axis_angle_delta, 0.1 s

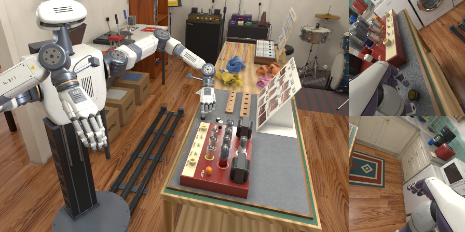R 523 -167 335, 0 0 -100, 100 0 0, 96, tips 15 -12 123, 21 106 124, 4 106 125, -13 107 122, -28 104 102. L 353 547 46, -1 1 -100, -65 76 1, 20, tips 15 -22 124, 16 -71 125, 7 -44 74, -10 -40 66, -22 -39 59. Base. Camera 1146 -461 788, -61 61 -51, 70 71 2

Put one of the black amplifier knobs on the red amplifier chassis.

right position: 0.0 0.0 0.0
left position: 0.0 0.1 -1.4; rotation: 0.80 -0.21 0.56 0.1; gripper: 2.1; thumb: 0.0 0.0 0.0; index: 0.0 0.0 0.1; middle: 0.0 0.0 0.0; ring: 0.0 0.0 0.0; little: 0.1 0.0 0.0
base: 0.0 0.0 0.0
